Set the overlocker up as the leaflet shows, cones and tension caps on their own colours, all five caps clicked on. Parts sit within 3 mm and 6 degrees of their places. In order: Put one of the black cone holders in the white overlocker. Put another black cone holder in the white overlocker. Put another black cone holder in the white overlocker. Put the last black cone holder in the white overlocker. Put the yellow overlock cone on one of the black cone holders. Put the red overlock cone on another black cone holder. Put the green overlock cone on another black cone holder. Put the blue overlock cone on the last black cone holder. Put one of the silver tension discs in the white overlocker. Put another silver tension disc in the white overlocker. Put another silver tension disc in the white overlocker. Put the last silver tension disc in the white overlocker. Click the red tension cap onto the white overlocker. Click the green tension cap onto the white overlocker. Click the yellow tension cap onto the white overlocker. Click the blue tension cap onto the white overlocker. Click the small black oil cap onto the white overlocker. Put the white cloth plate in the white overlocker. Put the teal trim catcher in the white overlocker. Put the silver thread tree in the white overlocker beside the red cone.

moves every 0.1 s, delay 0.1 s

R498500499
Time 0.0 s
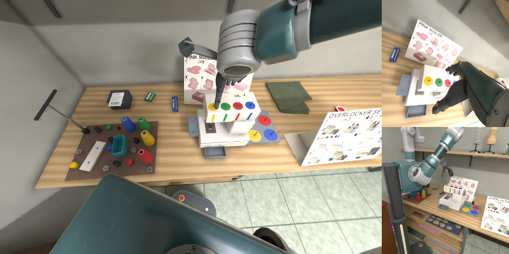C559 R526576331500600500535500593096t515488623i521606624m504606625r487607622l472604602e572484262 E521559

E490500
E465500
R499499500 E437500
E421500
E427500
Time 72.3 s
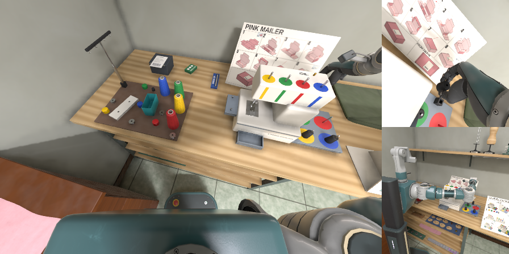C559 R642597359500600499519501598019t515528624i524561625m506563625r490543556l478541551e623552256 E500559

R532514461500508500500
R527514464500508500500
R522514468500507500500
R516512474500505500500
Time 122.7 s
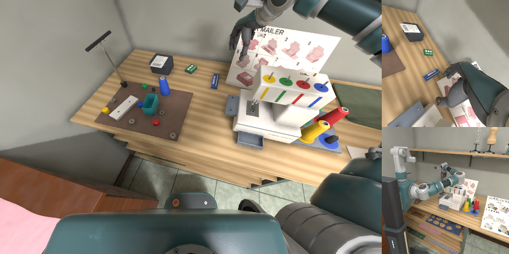C559 R542569379500600500476500597062t515509625i523585626m506585625r490540566l479539559e602531292 E500559

R445511507
R445511508500499500500
R445512509e462499526
R445513509500498500500e460499524
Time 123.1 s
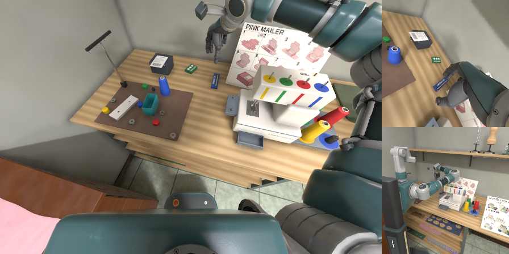C559 R520574382500600499475501597062t515509625i523585626m506585625r490540566l479539559e588530303 E500559

R446513509
R446516508
R447519508
R448520507
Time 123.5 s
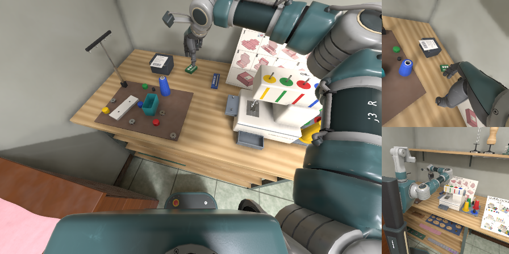C559 R497580386500600499474501596062t515509625i523585626m506585625r490540566l479539559e571530313 E500559

R451521505e456510513
R454521504e458511510
R460520503e461512508
R465519502e466512505
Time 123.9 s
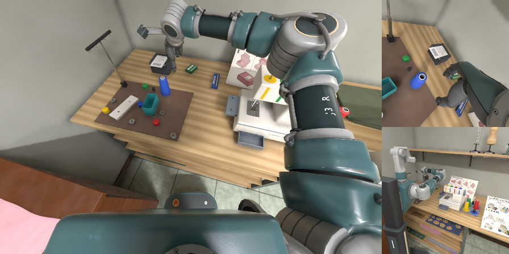C559 R477589388501600499474501596062t515509625i523585626m506585625r490540566l479539559e553535318 E500559

R472518501
R479516501
R488514500
R494512500
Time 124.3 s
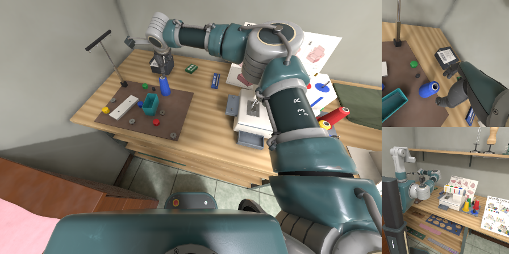C559 R465596389500600499474501596062t515509625i523585626m506585625r490540566l479539559e541539320 E500559

hold
hold
R500499498
hold
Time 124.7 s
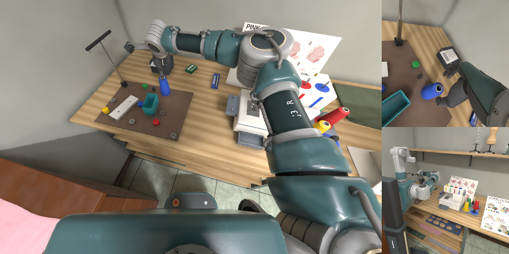C559 R464599390500600500474501596062t515509625i523585626m506585625r490540566l479539559e540541320 E500559

R500501499t500502500i500498500m500497500
R500508499t500504500i500496500m500495500
R501516499t500504500i500496500m500495500
R501520499t500504500i500495500m500495500
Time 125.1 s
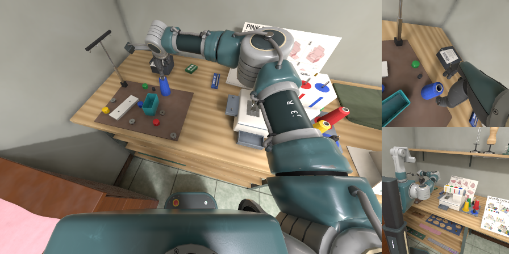C559 R464601390500600500474500596058t515510625i523583626m506583625r490540566l479539559e540542320 E500559

R500520499t500504500i500495500m500495500
R499518499t500504500i500495500m500495500
R499515499t500504500i500495500m500495500
R500511499t500504500i500495500m500495500e497503500
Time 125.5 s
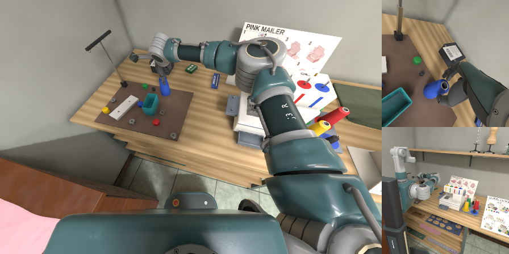C559 R464608390500600499474501596048t515514625i523578626m506577625r490540566l479539559e540546320 E500559

R500507499t500504500i500495500m500495500e497501500
Rt500505500i500494500m500495500e498502500
Rt500501500i500499500m500499500
Rt500506499i500497499m500498499r500500499
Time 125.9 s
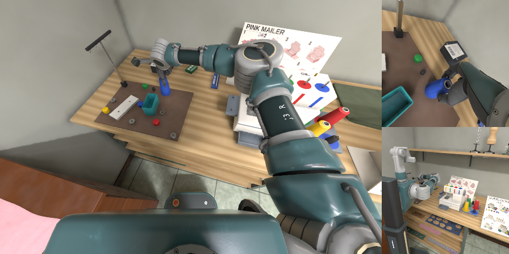C559 R464612390500600500474500596040t515518625i523572626m506572625r490540566l479539559e539547321 E500559

Rt501512497i500495498m500496498r500500497l500500498
Rt501516497i499493499m500494498l501500497
Ri499493499r500500497
Ri499492499m500493498r500500497l501501498
R499500499r500500497l500500498
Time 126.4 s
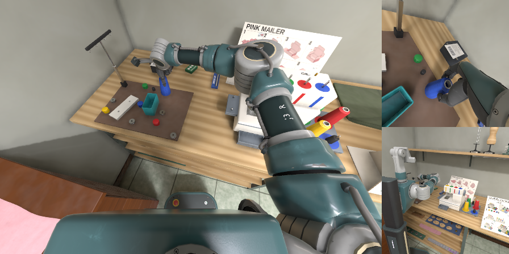C559 R464612390500600500474500596037t515519624i524571626m506571625r490540563l479540557e539547321 E500559

Rr500500497l500500498
hold
R500498498t501515497r500501497l500501498
R501488498500501500500
R504476496500502500500
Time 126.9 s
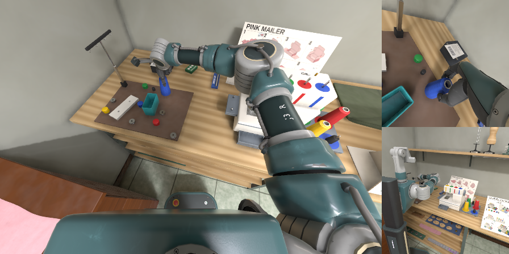C559 R464612390500600500474501596037t515519624i524571626m506571625r491540559l479540553e539547320 E500559

R514466489500506500500r499501498l500501498
R525461481500510500500
R534463475501510500500e537469493
R539468471500509500500r500502499
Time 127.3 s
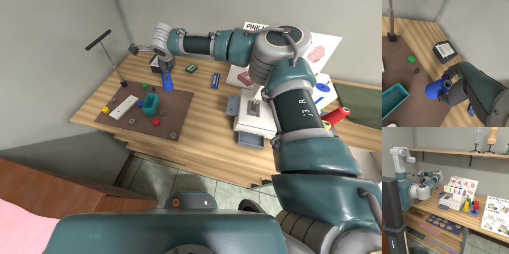C559 R470600386500600500482500598037t515519624i524571626m506571625r490541557l478541552e547539320 E500559

R542473468499508499500
R542476467499507499500
R543478467500506500500
R543479467500506500500e544485479
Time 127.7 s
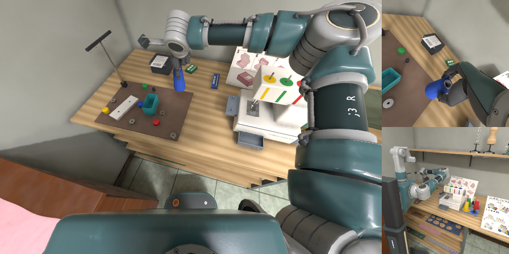C559 R489587372500600500495500600037t515519624i524571626m506571625r490543556l478542551e564530315 E500559

R544480466499505499500e542485476
R543481466499504499500e543488473
R544483466499504499500e543494471
R545484466499504500500e543497468
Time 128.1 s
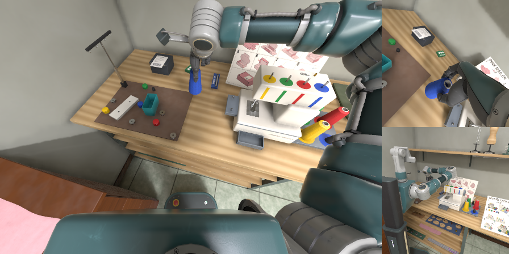C559 R507579359500600501502499600037t515519624i524571626m506571625r490543556l478542551e583524305 E500559

R545484466499503500500e542499464
R546485466500503499500e541502461
R546487466499503499500e540506458
R546488467499502499500
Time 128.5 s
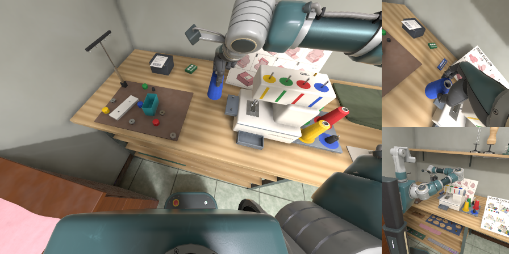C559 R527573345500600501507499600037t515519624i524571626m506571625r490543556l478542551e600523291 E500559

R547489468499502499500
R547490468t502515497
R548492468500501500500
R548493469500501500500
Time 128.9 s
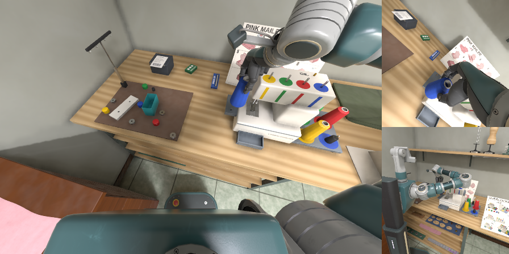C559 R546569332500600500509500600037t515519624i524571626m506571625r490543556l478542551e616529271 E500559

R549494471
R549495472499501499500
R551497474
R552497476500502499500
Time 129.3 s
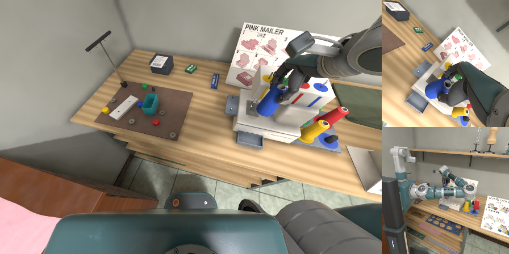C559 R567567321500600500510500599037t516519624i524571626m506571625r490543556l478542551e625543248 E500559

R553496479
R553496481499503500500e497533462
R555496486499504500500e495528472
R555497490500504499500e495524476
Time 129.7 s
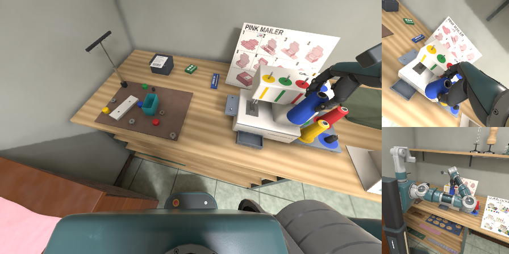C559 R590566313499600500514500599037t516519624i524571626m506571625r490543556l478542551e625557230 E500559

R556499493500504499500e495517481
R556500495500505499500e496511485
R556504498500506499500e496508489
R555509500500505499500e497507492
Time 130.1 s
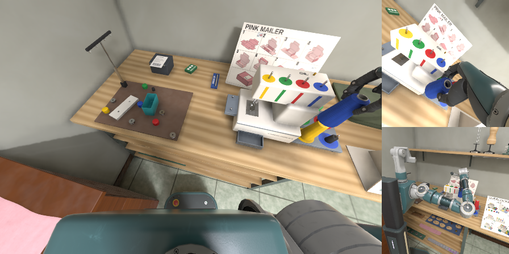C559 R611565310500600500519500598037t516519624i524571626m506571625r490543556l478542551e623564222 E500559

R553516502500504500500e497507491
R551523502500503500500e497507491
R546528502500502499500e497505492
R540532502500502499500e497506492
